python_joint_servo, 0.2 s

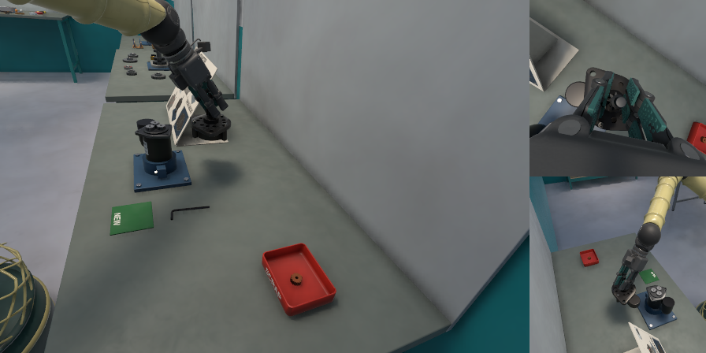R joints 136 43 43 100 -83 -47 42, 879 -268 213, 56 8 -83, 15 -99 1, 25. Torso joints 479. Base. Camera 608 -959 464, 47 70 -53, 86 -50 9
arm.servo_j([2.368, 0.747, 0.756, 1.739, -1.451, -0.827, 0.737])
arm.gripper.move(0.025)
torso.move(0.479)
base.move(0.000, 0.000, 0.000)

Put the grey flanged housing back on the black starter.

arm.servo_j([2.433, 0.757, 0.767, 1.805, -1.438, -0.869, 0.778])
arm.gripper.move(0.000)
